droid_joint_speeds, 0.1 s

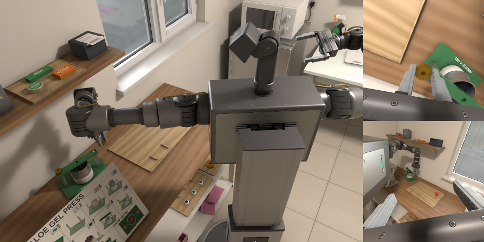R joints 49 66 -7 126 -47 49 -107, 374 -235 556, -4 99 -15, 92 10 38, 110. L joints 82 100 -96 91 -76 1 151, 255 705 164, 1 0 -100, -94 35 -1, 29. Torso joints 847. Base. Camera -723 218 1156, 74 6 -66, 2 -100 -7

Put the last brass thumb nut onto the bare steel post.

[-0.01, 0.01, 0.00, -0.01, 0.00, 0.01, -0.01, 0.00, -0.05, 0.07, 0.02, -0.50, -0.02, 0.13, 0.52, 0.82, 0.000, 0.000, 0.000, 0.00]
